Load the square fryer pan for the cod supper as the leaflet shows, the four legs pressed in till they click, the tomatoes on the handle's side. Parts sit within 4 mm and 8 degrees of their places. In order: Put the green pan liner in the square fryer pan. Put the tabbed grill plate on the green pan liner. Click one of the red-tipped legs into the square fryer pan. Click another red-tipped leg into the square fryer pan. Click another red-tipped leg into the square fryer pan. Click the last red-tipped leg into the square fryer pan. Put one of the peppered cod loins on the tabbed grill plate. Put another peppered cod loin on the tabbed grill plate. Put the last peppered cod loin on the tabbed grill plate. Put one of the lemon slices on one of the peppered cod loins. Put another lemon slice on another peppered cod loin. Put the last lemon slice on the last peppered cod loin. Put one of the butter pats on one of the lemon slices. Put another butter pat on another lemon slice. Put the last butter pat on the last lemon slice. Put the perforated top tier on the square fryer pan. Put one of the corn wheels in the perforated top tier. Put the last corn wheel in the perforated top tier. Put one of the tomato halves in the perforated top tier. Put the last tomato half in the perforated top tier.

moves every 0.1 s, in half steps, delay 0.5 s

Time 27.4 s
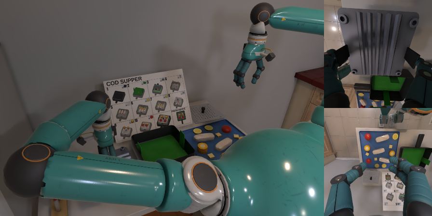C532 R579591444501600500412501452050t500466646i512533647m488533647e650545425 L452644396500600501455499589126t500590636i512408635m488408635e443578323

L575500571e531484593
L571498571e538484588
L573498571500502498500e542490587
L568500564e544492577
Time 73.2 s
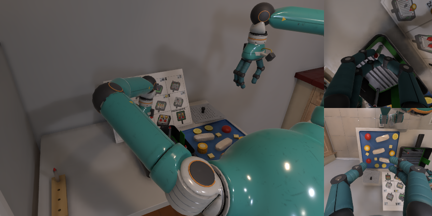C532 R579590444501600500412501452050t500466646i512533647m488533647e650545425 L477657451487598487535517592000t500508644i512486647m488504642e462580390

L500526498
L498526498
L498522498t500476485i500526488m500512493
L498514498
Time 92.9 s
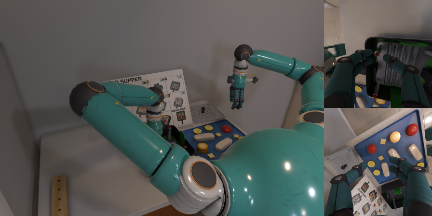C532 R581632478501600503501503400050t500466646i512533647m488533647e652594466 L491654419498598480460518590023t500520645i512480647m488481646e454572373

R459562516508490503500 L402498494516498500500e477516434
R476564511508490503500 L410500495516498500500e481520447
R487554504506492503500 L430502496512500500500e486516456
R496536499504496501500 L456500498508500501500
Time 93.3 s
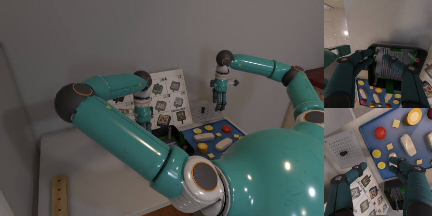C532 R563640486500600509511509401050t500466646i512533647m488533647e637597472 L479639418500599486460513591023t500520645i512480647m488481646e450567361

R500520500502498500500 L478500499
hold
L500500500500500500500
hold
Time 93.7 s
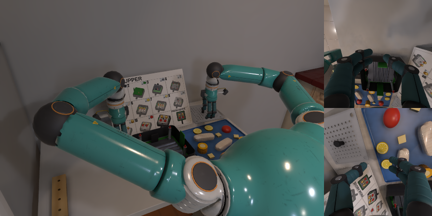C532 R555654489498599514519514403050t500466646i512533647m488533647e630604473 L458638417501600498459502591024t500520645i512480647m488480646e445571346

hold
B496503500
B489510500
B481519500
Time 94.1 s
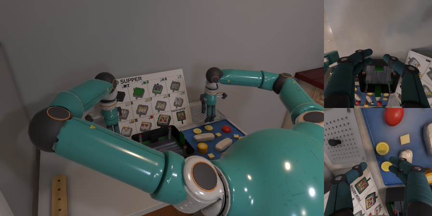C532 R555658489498599515520515403050t500466646i512533647m488533647e630606473 L454638417500600501460499591024t500520645i512480647m488480646e444572343

B474525500
L497500494 B471527500
B472526500
B476522500
B484515500
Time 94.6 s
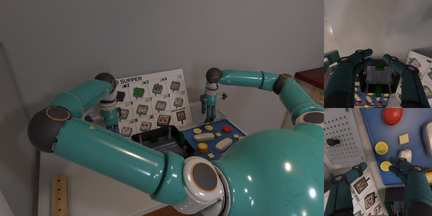C532 R555658488497599515520515403050t500466646i512533647m488533647e629606471 L453638416500600500460500591024t500520645i512480647m488480646e443572340

hold
hold
hold
hold
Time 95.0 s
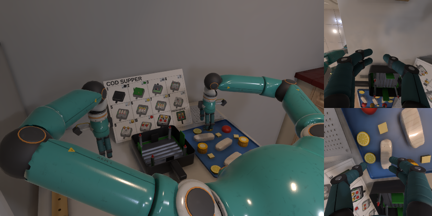C532 R550657470498599515520515403050t500466646i512533647m488533647e625606455 L449638398500600501460499591024t500520645i512480647m488480646e439572324

hold
hold
hold
hold
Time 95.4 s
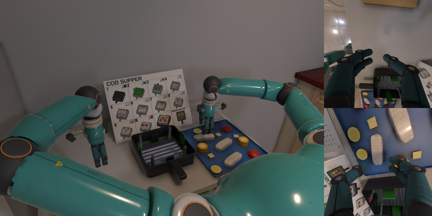C532 R548657465498599515520516403050t500466646i512533647m488533647e623606449 L447638393500600501460499591024t500520645i512480647m488480646e438572318

R514506498500498502500
R527514496499498504500
R521532497
R508548499
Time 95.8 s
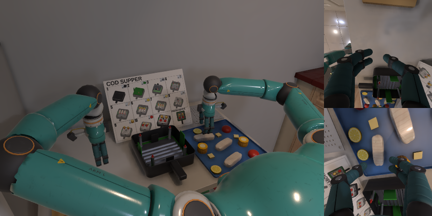C532 R548657465498599515520515403050t500466646i512533647m488533647e623606450 L447638393500600501460499591024t500520645i512480647m488480646e438572319

R502546500
R500532502
R500516500
R500504500500500502500
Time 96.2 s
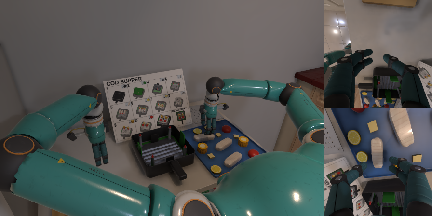C532 R551659465496599515520515403050t500466646i512533647m488533647e627607449 L447638393500600501460499591024t500520645i512480647m488480646e438572319

hold
hold
Rt500505500i500495500m500495500
hold
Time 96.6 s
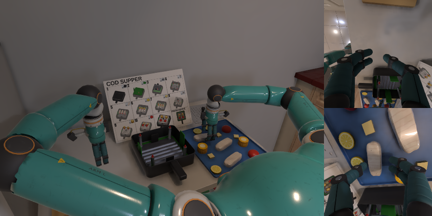C532 R553668465496599515520515403050t500466646i512533647m488533647e629611449 L447638393500600501460499591024t500520645i512480647m488480646e438572319

Rt500505500i500495500m500495500
Rt500506500i500494500m500494500
Rt500506500i500494500m500494500
Rt500506500i500494500m500494500
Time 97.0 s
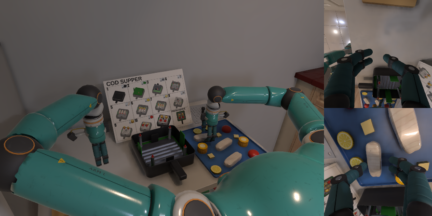C532 R552668465495599515520515403050t500466646i512533647m488533647e629611449 L447638393500600501460499591024t500520645i512480647m488480646e438572319

Rt500506500i500494500m500494500
Rt500506500i500494500m500494500
Rt500506500i500494500m500494500
Rt500506500i500494500m500494500
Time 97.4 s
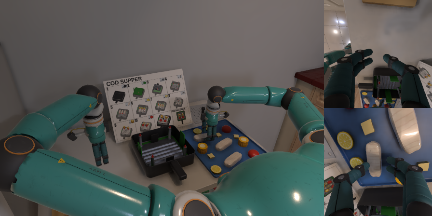C532 R552668465495599515520515403036t500473646i512526647m488526647e629611449 L447638393500600501460499591024t500520645i512480647m488480646e438572319

Rt500506500i500494500m500494500
Rt500506500i500494500m500494500
Rt500506500i500494500m500494500
Rt500506500i500494500m500494500
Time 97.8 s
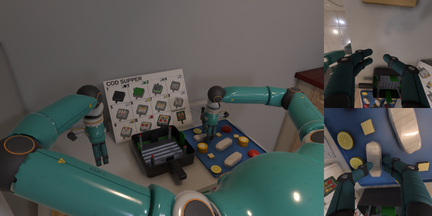C532 R553668465495599515520515403022t500480646i512519647m488519647e629611449 L447638393500600501460499591024t500520645i512480647m488480646e438572319

Rt500506500i500494500m500494500
Rt500501499i500498499m500498499
R500498500t500506497i500495498m500495498
R500482500t500512494i500490496m500490496
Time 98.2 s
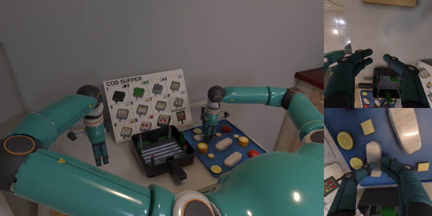C532 R552668465495599515520515403008t500488646i512512647m488512647e629611449 L447638393500600501460499591024t500520645i512480647m488480646e438572319

R500460500t500518491i500486494m500486494
R498432498t500514493i500489495m500489495
R494410497t500506497i500495498m500495498
R481406489500496500500t500499501i500500501m500500501
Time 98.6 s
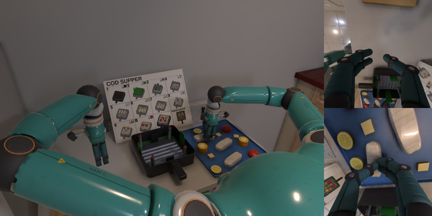C532 R552668465495599515520515403000t500493645i512507647m488507647e629611449 L447638393500600501460499591024t500520645i512480647m488480646e438572319

R464414481500490498500t500498500i500501500m500501500
R447438472502470498500t500499500
R434462465504452501500t500501499i500499499m500499499
R429482462506444503500t500502500i500498500m500498500
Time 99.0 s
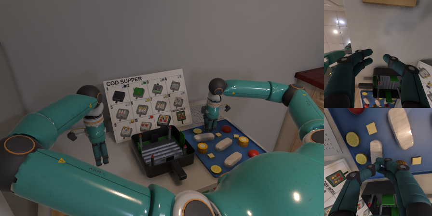C532 R552660465495599515520515403000t500498643i512503645m488503645e629607449 L447638393500600501460499591024t500520645i512480647m488480646e438572319

R425494461506444503500
R425500459506444503500
R423502459503442505500
R425500461503444505500
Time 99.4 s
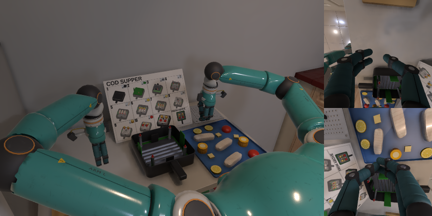C532 R543641460493599515536517408000t500495644i512505646m488505646e621600449 L447638393500600501460499591024t500520645i512480647m488480646e438572319

R425500461503444505500
R425500459503442506500
R425502459503442506500
R427506461503444506500
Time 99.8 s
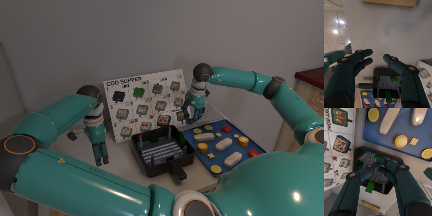C532 R526639451485598514571521433000t500496645i512504647m488504647e608600449 L447638393500600501460499591024t500520645i512480647m488480646e438572319

R428516464501444506500
R438530469501448506500
R451544477501452506500
R468558485499452506500
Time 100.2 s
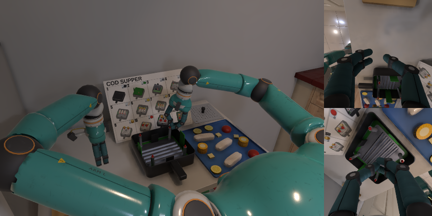C532 R509639442476597507592525470000t500496645i512504647m488504647e596601448 L447638393500600501460499591024t500520645i512480647m488480646e438572319

R481564491499454506500
R490552497499466504500
R498532500499478504500
R500516500500488502500
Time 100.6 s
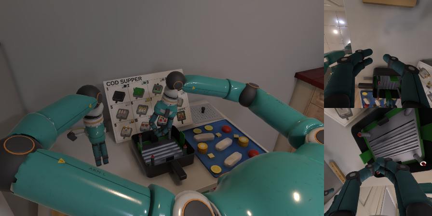C532 R494644435471596497595529510000t500496645i512504647m488504647e583604444 L447638393500600501460499591024t500520645i512480647m488480646e438572319

hold
R500500498
hold
hold
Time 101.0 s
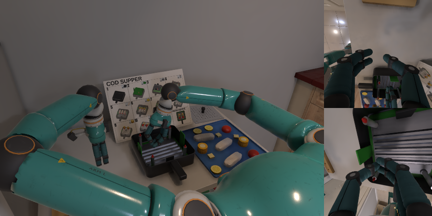C532 R490656433470595488587532537000t500496645i512504647m488504647e580613443 L447638393500600501460499591024t500520645i512480647m488480646e438572319

hold
hold
hold
hold
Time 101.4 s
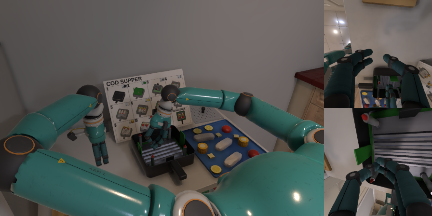C532 R490657433470595487586532540000t500496645i512504647m488504647e580614443 L447638393500600501460499591024t500520645i512480647m488480646e438572319

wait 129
R502482502
R505464505500502500500t500497501i500503500m500503500
R524450514500512500500t500484502i500515501m500515501
R545446525500524498500t500476501i500524500m500524500
R561462537501540496500t500474500i500524500m500524500
R571486540501550494500t500483499i500517499m500517499
R575498543501554494500
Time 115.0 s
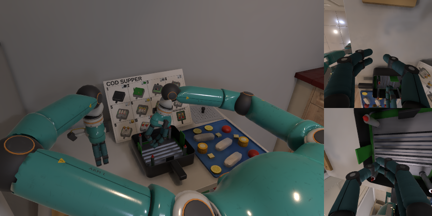C532 R490656433470595487586532540000t500496645i512504647m488504647e581613443 L447638393500600501460499591024t500520645i512480647m488480646e438572319

R574500545499556494500i500504500m500504500
R574500545499556494500
R573500543499554494500
R573500543497554494500
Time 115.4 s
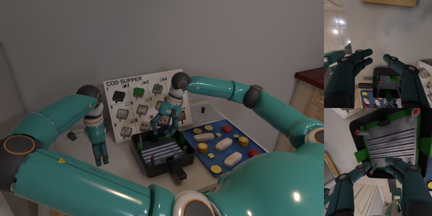C532 R501645439470595495593531518039t500471646i512527647m488527647e589607446 L447638393500600501460499591024t500520645i512480647m488480646e438572319

R574502545497556494500e556484502
R574502545497556494500
R574502545497556494500
R573512545495556495500
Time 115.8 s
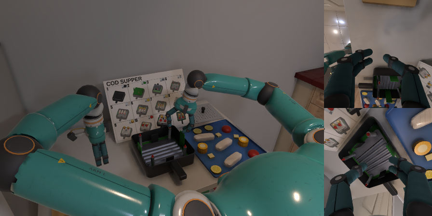C532 R518645449474596507594527478050t500466645i512533647m488533647e604606449 L447638393500600501460499591024t500520645i512480647m488480646e438572319

R567522542495554495500
R554538534497550495500
R539552526496546497500
R524560516496544497500
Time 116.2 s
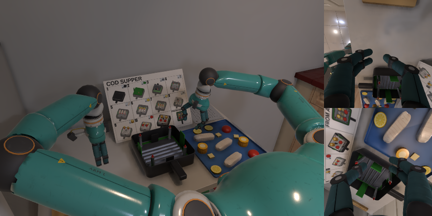C532 R535646459483598514577522440050t500466645i512533647m488533647e616603450 L447638393500600501460499591024t500520645i512480647m488480646e438572319

R513562508496542497500
R504548503496530499500
R500532500498520500500
R500516500
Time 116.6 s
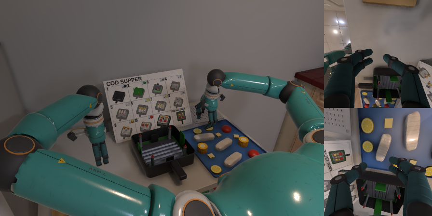C532 R549652467491598515548518414050t500466645i512533647m488533647e626604449 L447638393500600501460499591024t500520645i512480647m488480646e438572319

R500506500500502500500
hold
hold
hold
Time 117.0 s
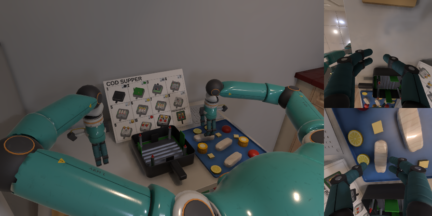C532 R551664469496599514523514404050t500466645i512533647m488533647e627610449 L447638393500600501460499591024t500520645i512480647m488480646e438572319

R500518498
R501536496500498502500
R501540496
R500532498
R500520498
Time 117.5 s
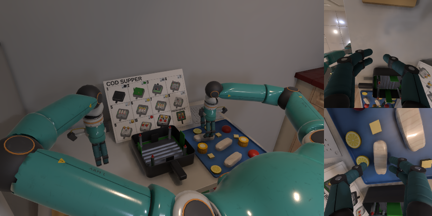C532 R551665469497599514520514403050t500466645i512533647m488533647e626611449 L447638393500600501460499591024t500520645i512480647m488480646e438572319

R500506500
hold
hold
Rt500505500i500495500m500495500
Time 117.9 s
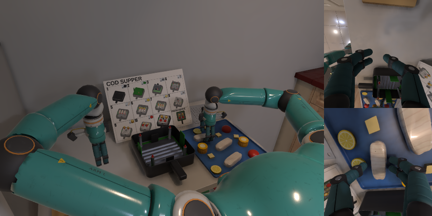C532 R551672468496599514521514403050t500466645i512533647m488533647e627614449 L447638393500600501460499591024t500520645i512480647m488480646e438572319

hold
Rt500505500i500495500m500495500
Rt500505500i500495500m500495500
Rt500505500i500495500m500495500
Rt500505500i500495500m500495500
Rt500501500i500499500m500499500
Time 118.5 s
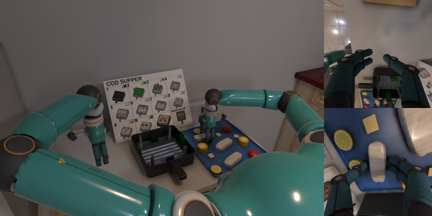C532 R551673468496599514521514403048t500467645i512532647m488532647e627615449 L447638393500600501460499591024t500520645i512480647m488480646e438572319

Rt500508497i500495498m500494498
Rt500515495i500489497m500489497
Rt500520492i500485495m500485495
R500490500t500519493
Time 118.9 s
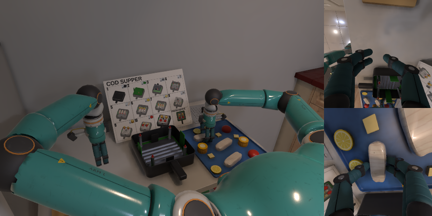C532 R551674468496599514521514403036t500473646i512526647m488526647e627615449 L447638393500600501460499591024t500520645i512480647m488480646e438572319

R500472500i500485495m500485495
R498446500t500518494
R498418498i500485496
R489404494500498500500
R474408486500494500500
R455426475502482500500e455462504
R440450467504462501500e449472503
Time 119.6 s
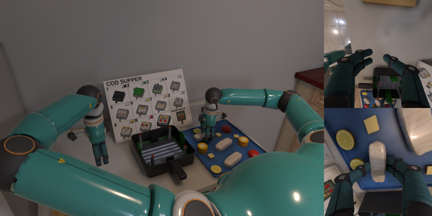C532 R551671468496599514521514403031t500476645i512524646m488524646e627614449 L447638393500600501460499591024t500520645i512480647m488480646e438572319

R430472464504448501500
R426490463506444503500
R423498461505442505500
R423500461503442505500
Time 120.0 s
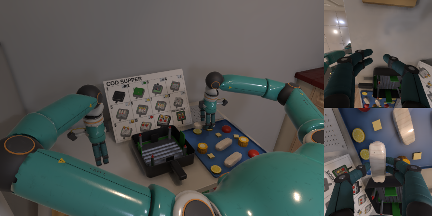C532 R548652467495599514523515404031t500476645i512524646m488524646e624605449 L447638393500600501460499591024t500520645i512480647m488480646e438572319

R425500461503444505500
R423500461503444505500
R425500461503444505500
R425500461503444506500
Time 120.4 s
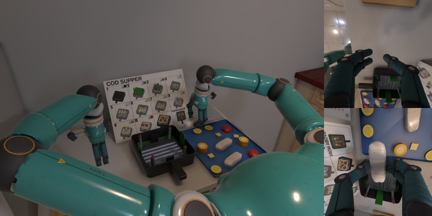C532 R533644459489598515555518418031t500476645i512524646m488524646e612602450 L447638393500600501460499591024t500520645i512480647m488480646e438572319

R424504463503444506500
R426510463501444506500
R432522466499444506500
R443538472499448506500
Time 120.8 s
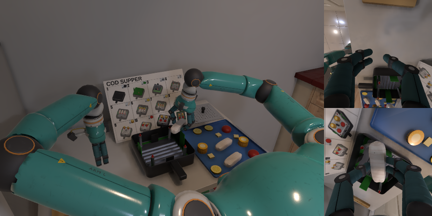C532 R516645450481598510584522450031t500476645i512524646m488524646e599603449 L447638393500600501460499591024t500520645i512480647m488480646e438572319

R460552480499452506500
R473562488499454506500
R486556496499460506500
R494542499499472504500
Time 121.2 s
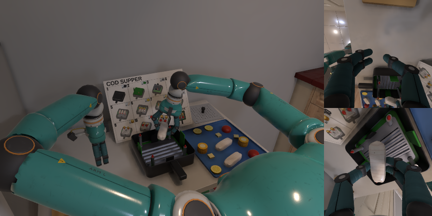C532 R499646442474597502596526490031t500476645i512524646m488524646e586605445 L447638393500600501460499591024t500520645i512480647m488480646e438572319

R498524500500484502500
R500508500
hold
R502500500
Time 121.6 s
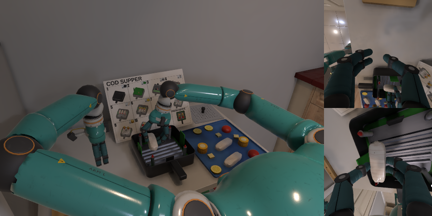C532 R489657437472595491592530526031t500476645i512524646m488524646e579612442 L447638393500600501460499591024t500520645i512480647m488480646e438572319

hold
hold
hold
R500516498502498500500
